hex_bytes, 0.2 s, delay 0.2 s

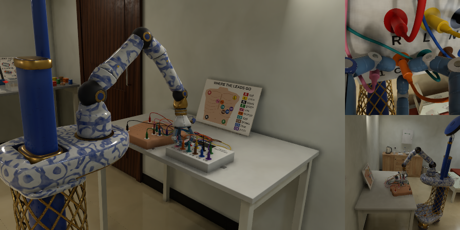R 64 551 1373, 8 97 -25, 26 -26 -93, 21, tips 0 -19 133, 16 9 132, -16 9 132. Base. Camera 614, 1 28 96, 100 -3 0

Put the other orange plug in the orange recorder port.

7FE8047FF8F77FE801DC18008008007F17F97FE800800800800800800
